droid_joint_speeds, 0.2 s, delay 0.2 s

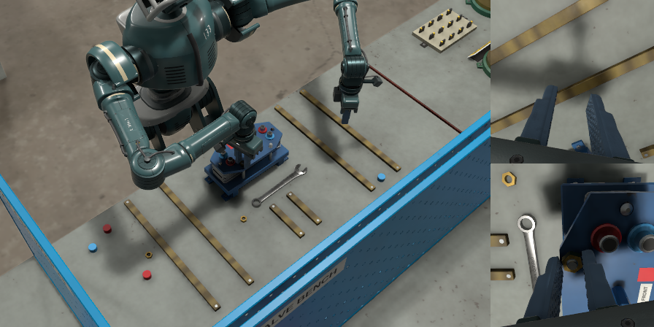R joints 81 18 -90 110 -99 91 169, 359 -8 950, 0 0 -100, -98 -21 0, 21. L joints 112 65 -125 105 96 -74 86, 432 346 962, 0 0 -100, 76 -65 0, 31. Torso joints 430. Base. Camera 1197 -698 2364, -47 39 -80, 64 77 0

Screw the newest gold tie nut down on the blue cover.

[0.06, 0.00, -0.01, 0.01, 0.05, -0.01, -0.95, 0.77, 0.00, 0.00, 0.00, 0.00, 0.00, 0.00, 0.00, 0.72, 0.000, 0.000, 0.000, 0.00]
